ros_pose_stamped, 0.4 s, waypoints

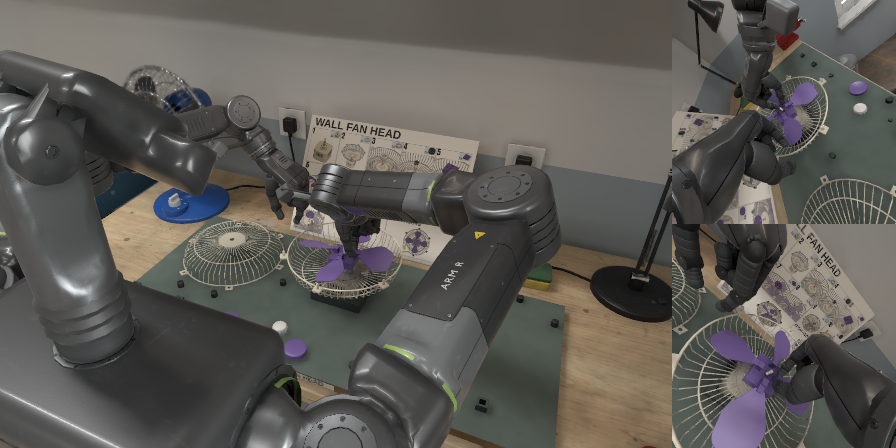R 544 -18 138, 5 -7 -100, 100 8 4, 0, tips 17 34 124, 16 54 125, 6 45 63, -10 43 56, -22 41 51. L 551 132 171, 0 -1 -100, 2 100 -1, 11, tips 15 -28 124, 15 -66 126, 6 -44 74, -10 -40 66, -22 -39 59. Base. Camera -187 -304 714, 76 34 -55, 40 -92 -1
right_pose: {position: {x: 0.5439, y: -0.0176, z: 0.1382}, orientation: {x: 0.677, y: 0.735, z: -0.008, w: 0.042}}
right_gripper: {position: 0.0000}
right_thumb: {thumb_x: 0.0165, thumb_y: 0.0345, thumb_z: 0.1244}
right_index: {index_x: 0.0163, index_y: 0.0540, index_z: 0.1253}
right_middle: {middle_x: 0.0061, middle_y: 0.0447, middle_z: 0.0629}
right_ring: {ring_x: -0.0105, ring_y: 0.0430, ring_z: 0.0562}
right_little: {little_x: -0.0219, little_y: 0.0414, little_z: 0.0514}
left_pose: {position: {x: 0.5510, y: 0.1319, z: 0.1715}, orientation: {x: -0.008, y: -1.000, z: 0.003, w: 0.002}}
left_gripper: {position: 0.0115}
left_thumb: {thumb_x: 0.0149, thumb_y: -0.0282, thumb_z: 0.1244}
left_index: {index_x: 0.0153, index_y: -0.0657, index_z: 0.1258}
left_middle: {middle_x: 0.0063, middle_y: -0.0437, middle_z: 0.0740}
left_ring: {ring_x: -0.0096, ring_y: -0.0399, ring_z: 0.0661}
left_little: {little_x: -0.0215, little_y: -0.0393, little_z: 0.0594}
base: {forward: 0.0000, left: 0.0000, turn_left: 0.000}

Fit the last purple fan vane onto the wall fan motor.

right_pose: {position: {x: 0.5438, y: -0.0170, z: 0.1348}, orientation: {x: 0.656, y: 0.754, z: -0.008, w: 0.042}}
right_thumb: {thumb_x: 0.0171, thumb_y: 0.0499, thumb_z: 0.1193}
right_index: {index_x: 0.0190, index_y: 0.0392, index_z: 0.1194}
right_middle: {middle_x: 0.0061, middle_y: 0.0443, middle_z: 0.0631}
right_ring: {ring_x: -0.0107, ring_y: 0.0433, ring_z: 0.0561}
right_little: {little_x: -0.0213, little_y: 0.0406, little_z: 0.0514}
left_pose: {position: {x: 0.5509, y: 0.1320, z: 0.1715}, orientation: {x: -0.008, y: -1.000, z: 0.003, w: 0.002}}
left_gripper: {position: 0.0113}
left_thumb: {thumb_x: 0.0150, thumb_y: -0.0281, thumb_z: 0.1244}
left_index: {index_x: 0.0152, index_y: -0.0647, index_z: 0.1258}
left_middle: {middle_x: 0.0062, middle_y: -0.0436, middle_z: 0.0738}
left_ring: {ring_x: -0.0097, ring_y: -0.0400, ring_z: 0.0655}
left_little: {little_x: -0.0214, little_y: -0.0394, little_z: 0.0595}
